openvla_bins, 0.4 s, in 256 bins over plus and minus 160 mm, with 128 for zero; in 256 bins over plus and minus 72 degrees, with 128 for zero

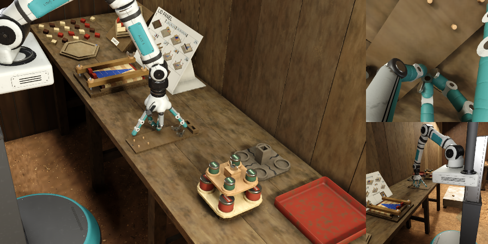R -103 16 1742, -5 83 56, -32 -54 78, 12, tips 0 -14 145, 104 -34 137, 9 11 146, -8 12 146, -105 -34 136. Base. Camera 1827, 5 -83 -56

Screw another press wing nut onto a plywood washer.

85 65 143 128 125 126 0 128 128 128 125 129 130 127 128 128 128 128 128 132 129 130 128 128 128
